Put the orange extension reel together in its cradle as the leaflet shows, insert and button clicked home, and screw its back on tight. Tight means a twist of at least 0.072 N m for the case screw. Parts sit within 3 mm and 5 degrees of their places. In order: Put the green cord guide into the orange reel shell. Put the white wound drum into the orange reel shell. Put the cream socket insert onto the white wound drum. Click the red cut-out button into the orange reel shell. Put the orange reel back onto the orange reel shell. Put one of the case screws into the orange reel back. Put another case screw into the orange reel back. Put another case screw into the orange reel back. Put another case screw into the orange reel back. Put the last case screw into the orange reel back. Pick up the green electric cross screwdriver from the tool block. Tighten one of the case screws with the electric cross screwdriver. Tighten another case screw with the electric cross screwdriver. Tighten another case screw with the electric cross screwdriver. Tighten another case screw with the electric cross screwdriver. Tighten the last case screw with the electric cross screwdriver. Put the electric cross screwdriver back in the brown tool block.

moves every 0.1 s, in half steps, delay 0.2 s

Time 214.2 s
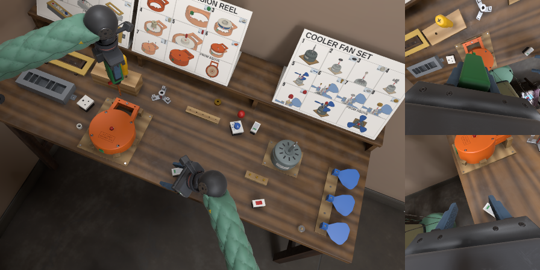C565 R495778341437569536550501586072e570765204 L446730415500600499563499422042e337697355

L465494568502460501500
L465494568502458501500
L465496568500460500500
L462506571500462500500
L461518573502464501500
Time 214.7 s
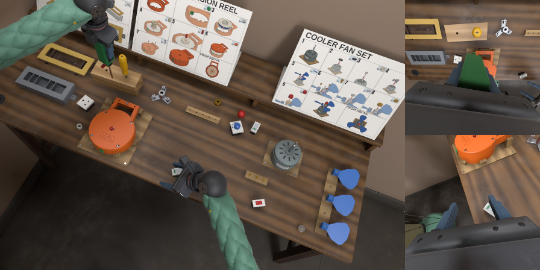C565 R495778341437569536550501586072e570765203 L437730433500600499586500450042e338695355

L467538564502472501500
L474550552502484501500
L483548534
L488532519
L496512505
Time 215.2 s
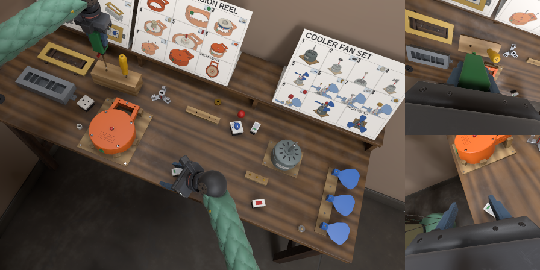C565 R495778341437569536550501586072e570765203 L429741449500600499595500469042e342697356

L501498498
hold
hold
hold
hold
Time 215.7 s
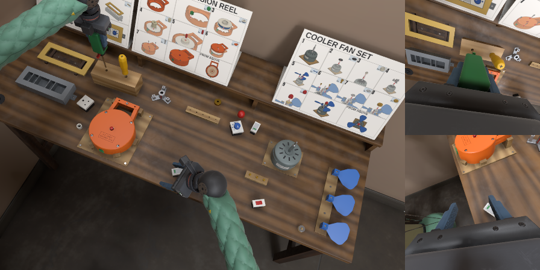C565 R495778341437569536550501586072e570765203 L428743450500600500595500468042e342697356

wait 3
L500504494
L499516491500498500500
L498526493
L500528496
L501538496
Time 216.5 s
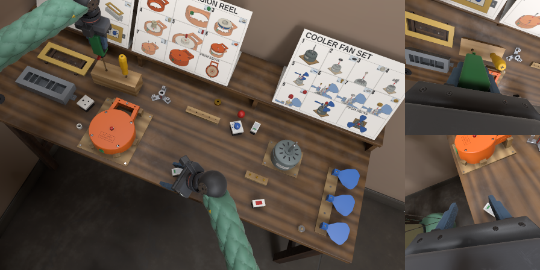C565 R495778341437569536550501586072e570765203 L428746450500600500595500469042e342699355

L501548496
L501550496
L501542496
L501530496
L501516496
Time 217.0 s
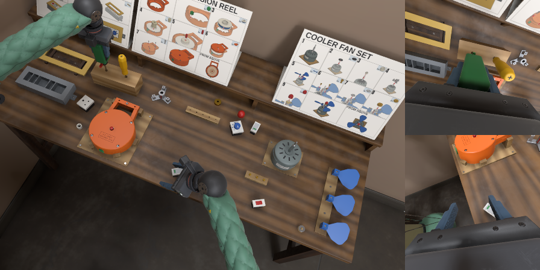C565 R495778341437569536550501586072e570765203 L428759450500600500595500469042e343704354

L501504496
hold
hold
L501496496500500500530
hold
hold
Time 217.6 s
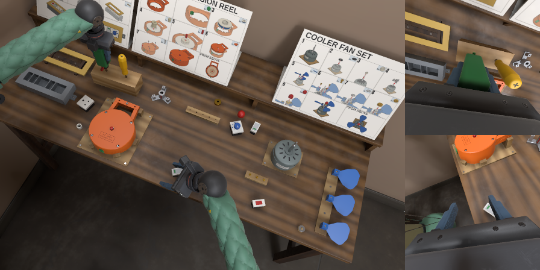C565 R495778341437569536550501586072e570765203 L428762450500600500595500469042e343705354

hold
hold
hold
L499492497
L499470497
L501444496
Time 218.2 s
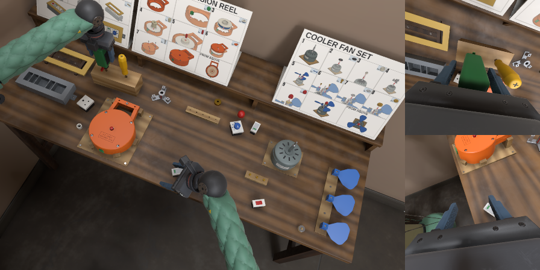C565 R495778341437569536550501586072e570765203 L428762450500600500595500469072e343705354

L501416496
L501402492
L490402475
L484420453
L475452437
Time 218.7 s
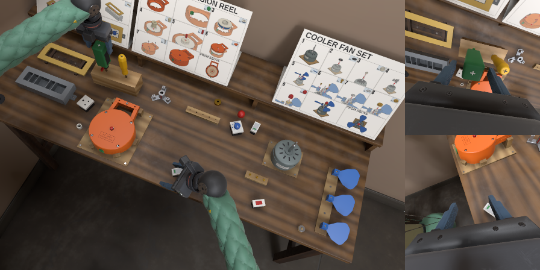C565 R495778341437569536550501586072e570765203 L428745449500600500595500469072e340698355

L474480432
L479498443
L488500459e488514491
L496498477e503514497
L500498489
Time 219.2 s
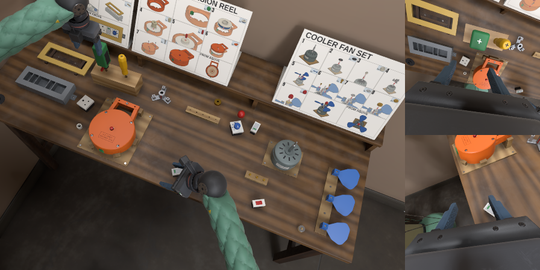C565 R495778341437569536550500586072e570765203 L422737435500600501595500469072e327698351

hold
hold
hold
hold
hold
hold
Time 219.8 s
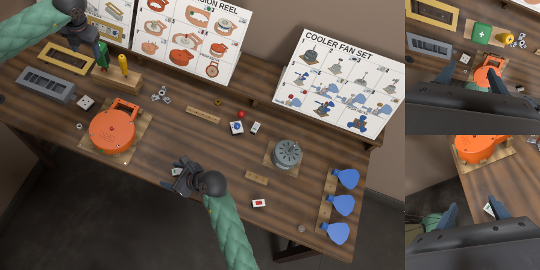C565 R495778341437569536550500586072e570765204 L421737433500600500595500469072e326698351

hold
L500496496
hold
hold
L501496498
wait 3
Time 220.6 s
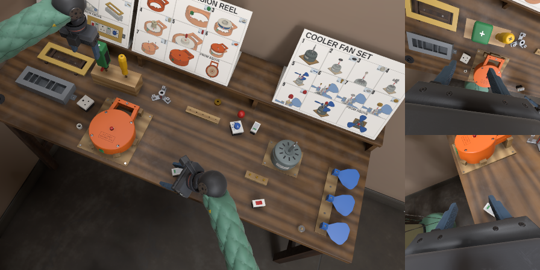C565 R495778341437569536550501586072e570765203 L421737433500600500595500469072e326698350

hold
hold
hold
hold
hold
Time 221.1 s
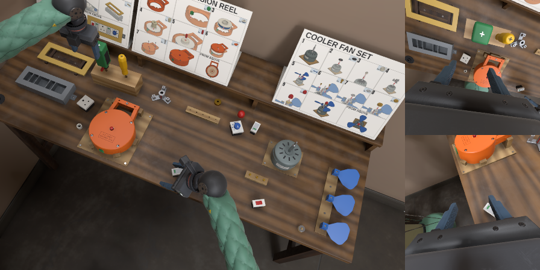C565 R495778341437569536550501586072e570765204 L421737433500600500595500469072e326698350

done
